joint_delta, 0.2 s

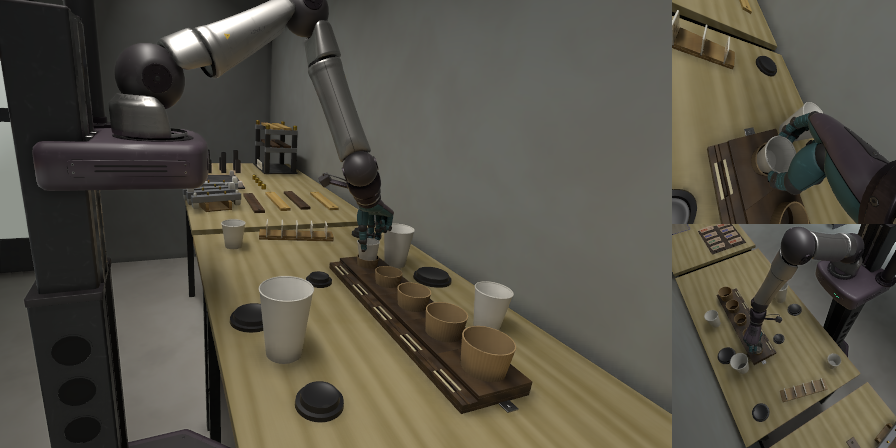R joints -11 63 -23 102 -65 -43 35, 557 19 88, 4 -5 -100, 75 66 0, 50, tips 15 13 124, 24 79 126, 6 78 126, -9 41 62, -21 40 56. Torso joints 875. Base. Camera 68 -852 448, 39 87 -30, 92 -39 7

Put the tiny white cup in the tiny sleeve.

R494520497495523493486485t500505500i500497500m500499500r500500500l501500499 B500500500
